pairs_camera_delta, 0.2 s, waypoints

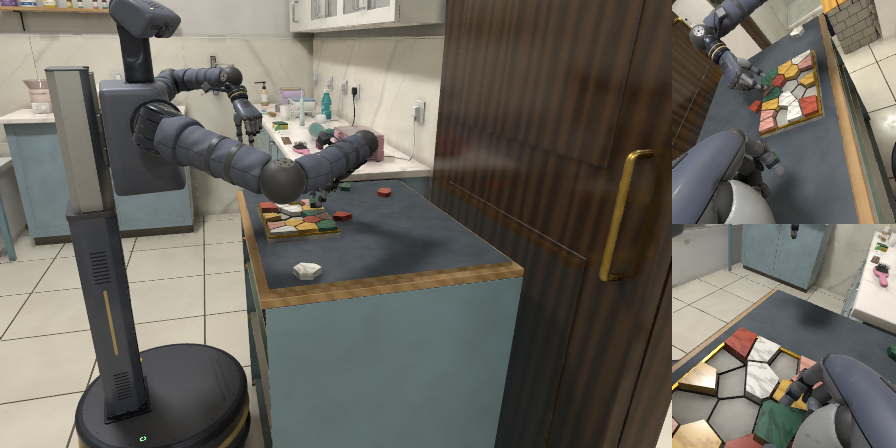R -56 -67 1316, -39 90 20, -38 -35 86, 23, tips 15 20 124, 15 71 125, 7 45 63, -10 42 56, -22 42 51. L -299 -274 1563, -1 93 36, -61 -29 73, 40, tips 15 -9 125, 15 -85 126, 7 -44 74, -10 -41 66, -21 -39 60. Base. Camera 1334, 1 -93 -36

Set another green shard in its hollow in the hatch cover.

R: position x=-27 y=-2 z=+6 rotation rx=+0.2 ry=-9.0 rz=-3.5 grip=-15 thumb thumb_x=+1 thumb_y=+11 thumb_z=-2 index index_x=+1 index_y=-11 index_z=-2 middle middle_x=+0 middle_y=-1 middle_z=+1 ring ring_x=+0 ring_y=+0 ring_z=+0 little little_x=+0 little_y=+0 little_z=+0 | L: position x=+0 y=+0 z=+0 grip=+1 thumb thumb_x=+0 thumb_y=+1 thumb_z=+0 index index_x=+0 index_y=+0 index_z=+0 middle middle_x=+0 middle_y=+0 middle_z=+0 ring ring_x=+0 ring_y=+0 ring_z=+0 little little_x=+0 little_y=+0 little_z=+0 | base forward=+0 left=+0 turn_left=+0.0
